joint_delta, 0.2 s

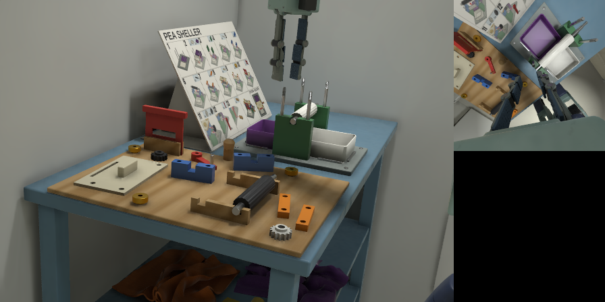R joints 19 16 0 104 0 59 11, 461 -145 1071, 0 0 -100, -50 -87 0, 40. Torso joints 389. Base. Camera 116 995 1262, 36 -88 -31, -91 -40 6

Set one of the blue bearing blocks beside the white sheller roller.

R492495534504490502386500 B500500500
